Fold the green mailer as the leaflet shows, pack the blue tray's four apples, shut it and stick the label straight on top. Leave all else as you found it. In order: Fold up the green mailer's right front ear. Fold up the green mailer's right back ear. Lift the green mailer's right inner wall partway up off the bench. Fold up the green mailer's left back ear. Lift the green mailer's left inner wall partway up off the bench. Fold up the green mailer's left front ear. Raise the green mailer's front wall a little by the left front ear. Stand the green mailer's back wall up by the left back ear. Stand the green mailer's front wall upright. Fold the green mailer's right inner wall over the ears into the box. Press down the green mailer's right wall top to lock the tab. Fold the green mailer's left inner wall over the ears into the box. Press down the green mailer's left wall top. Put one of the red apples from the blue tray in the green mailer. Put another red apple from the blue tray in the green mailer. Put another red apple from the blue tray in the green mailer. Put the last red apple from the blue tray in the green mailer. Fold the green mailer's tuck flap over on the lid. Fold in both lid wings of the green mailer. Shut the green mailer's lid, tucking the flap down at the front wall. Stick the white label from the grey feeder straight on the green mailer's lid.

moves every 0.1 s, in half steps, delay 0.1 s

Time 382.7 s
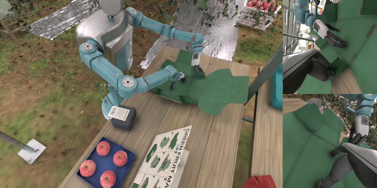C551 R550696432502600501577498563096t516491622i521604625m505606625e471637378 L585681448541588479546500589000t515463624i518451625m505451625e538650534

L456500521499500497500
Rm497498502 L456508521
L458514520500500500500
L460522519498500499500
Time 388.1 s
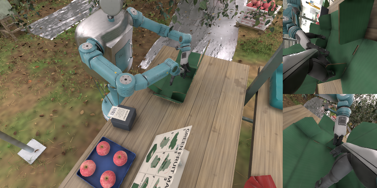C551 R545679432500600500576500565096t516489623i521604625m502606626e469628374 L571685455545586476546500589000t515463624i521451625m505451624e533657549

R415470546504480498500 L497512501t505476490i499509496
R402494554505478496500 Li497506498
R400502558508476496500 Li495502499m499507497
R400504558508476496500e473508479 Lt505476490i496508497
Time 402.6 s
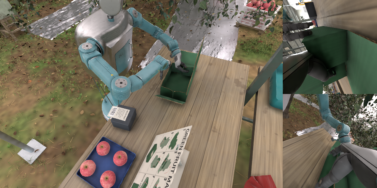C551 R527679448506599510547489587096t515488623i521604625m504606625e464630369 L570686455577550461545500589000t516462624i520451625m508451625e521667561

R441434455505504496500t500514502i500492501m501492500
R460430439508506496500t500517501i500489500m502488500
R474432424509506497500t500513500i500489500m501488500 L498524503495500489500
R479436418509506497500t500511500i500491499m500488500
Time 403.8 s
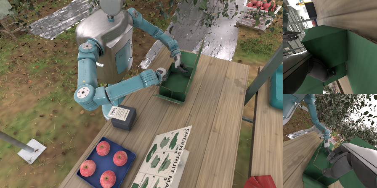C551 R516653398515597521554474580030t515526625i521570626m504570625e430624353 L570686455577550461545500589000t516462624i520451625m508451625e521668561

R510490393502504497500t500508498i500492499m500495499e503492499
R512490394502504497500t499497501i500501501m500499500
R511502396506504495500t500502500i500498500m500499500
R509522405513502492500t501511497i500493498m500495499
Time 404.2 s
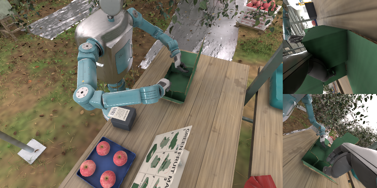C551 R518650376517596524556470578019t515532623i521564625m504567625e431624353 L570686455578550461545500589000t516462624i520451625m508451625e521668561

R506556434519502486500t500501500i500498500m500499500
R504580469525502481500t500495501i500502501
R503588495529502479500t499491502m500502501
R508580510529500479500
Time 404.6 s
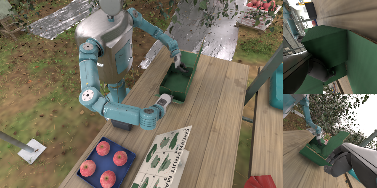C551 R520660362527589537553455572016t515534623i521563625m504565625e434631354 L570686455577550461545500589000t516462624i520451625m508451625e521668561

R514568526529500479500
R516556533526500479500e514570529
R510534524516502487500
hold
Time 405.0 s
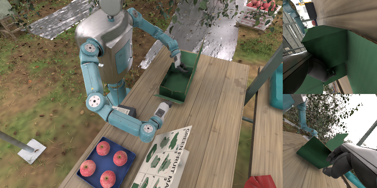C551 R523675368541573555543431559023t515528624i521565626m504566625e436648360 L570686455577550461545500589000t516462624i520451625m508451625e521668561

R502500501500500500500
hold
hold
R499490516500502500500
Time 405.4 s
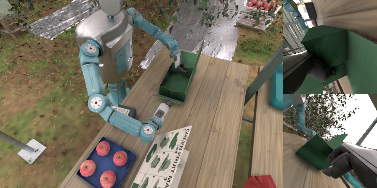C551 R523675368541572556543430558023t515528624i521565626m504566625e436648360 L570686455577550461545500589000t516462624i520451625m508451625e521668561

R499482533e465510498
R507486546e477516501
R520498552500498500500
R528512555500494500500
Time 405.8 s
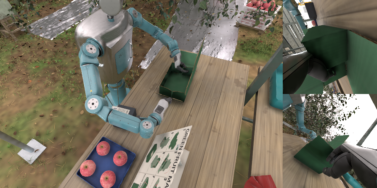C551 R524673375542572555543431558023t515528624i521565626m504566625e432650360 L570686455578550461545500589000t516462624i520451625m508451625e521668561

R530520555500492500500
R529514554500490500500
R530498552500486500500
R532488553500484500500
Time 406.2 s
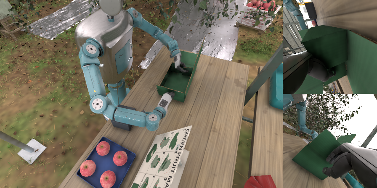C551 R529675387538572558539430560023t515528624i521565626m504566625e439653363 L570686455577550461545500589000t516462624i520451625m508451625e521668561

R532488556500482500500
R531496557500484500500e550494519
R530504555499488502500
R522508539492494504500
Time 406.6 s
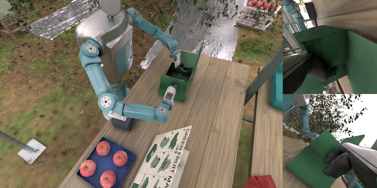C551 R536673398531572562532430564021t515528624i521563625m504565625e449652367 L569686455577550461545500589000t516462624i520451625m508451625e520668562

R514510526484498509500i501504501 L501524503
R510514517478500511500i501506501
R509520516474500514500i501508502m500505502
R509526516474500514500i500509502
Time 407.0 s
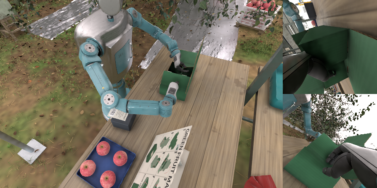C551 R537673401527578556534438571019t515528624i521560624m504563624e450649367 L569686456578549461545500589000t517463624i520450625m508451625e520668562

R507528515474500514500i500509502m500505502
R507530512475500512500i500509502m500504502
R505532511474500514500t500501500i500504502m500501502
R504536508475500515500t501507499i500498500m500501502
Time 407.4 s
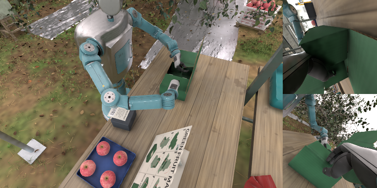C551 R538674403520589540538455581023t515528624i521568625m505564623e453644366 L569686456578549461545500590000t517462624i520450625m508451625e520668562

R504542505478500514500t502517495i499488497m500498501
R502554504479500513500t503527490i499481494m500495500e511492502
R502566504479500513500t502524490i499481494m500495501
R502582501474500516500t501509496i499488496m500499502
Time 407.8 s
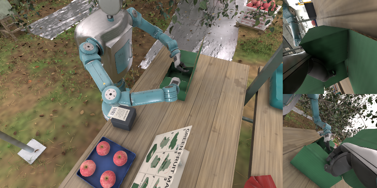C551 R539674404516594530540466585005t517542620i521564625m505560620e455641366 L569686456578549461545500590000t517462624i520450625m508451625e520668562

R507506497500500500500t499495502i500496499m500502505 L505506496500500500500
R506504495506500499500t498485505i500502501m499504506
R505508496t498483505i500504501m499505505 L504504498498500496500
Rt499483504m500504502
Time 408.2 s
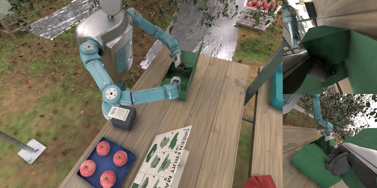C551 R540674404516595528540468586012t515536622i521563625m504563624e455640365 L570686456577551462544500590000t516462624i520450625m508451625e521668561

R500510500t500493501m500503502
Rt501500500i500499500 L501506498
R499514502503500502500t500503500m500501502 L498510499496502495500t503468484i499522488m497510494
R498520506511500502500 L497518498496502492500
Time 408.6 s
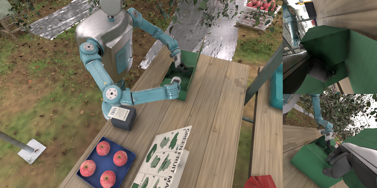C551 R540674404516595527540469586024t515527624i521566625m504566625e455640366 L570686456578550462544500590000t517462624i520450625m508451625e520668562

R497524505512500501500 L496520499496502492500t503467483
R497524501507500500500m500499500
R500522500502500501500m500498500
R500520500498500503500m500497499
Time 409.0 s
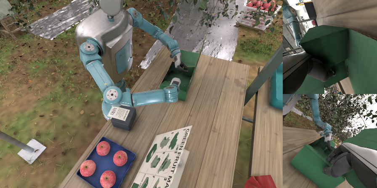C551 R539677406516593533539463584023t515529625i521565625m504567626e455643367 L570686456578549461545500589000t516462624i520450625m508451625e520668562

R500520500491500506500 L496520499
R500520500485500507500
R500522500485500507500m500498499e507488500
R500528500491500506500e506494502
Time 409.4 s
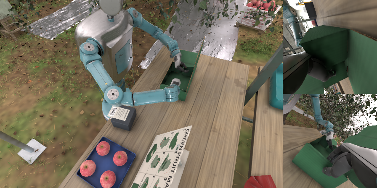C551 R539680406513595527540470586023t515528625i521566625m504566626e457641367 L570686456578549461545500589000t516462624i520450625m508451625e520668562

R502536501488500507500t500498499i501501500m500500499
R503546502480500511500m500501500
R502548504475502512500t500498499
R502550504472502512500i500499500
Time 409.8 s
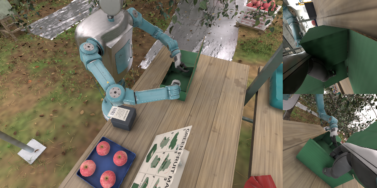C551 R540686407507598517541482589026t515527624i522568626m504568625e460641369 L570686456578549461545500589000t516462624i520450625m508451625e520668562

R502540501475500512500t501514497i499490498m500495499
R504522498482500509500t503527491i498482494m500491496
R503510492487500505500t504535486i498476491m501487495
R501510488
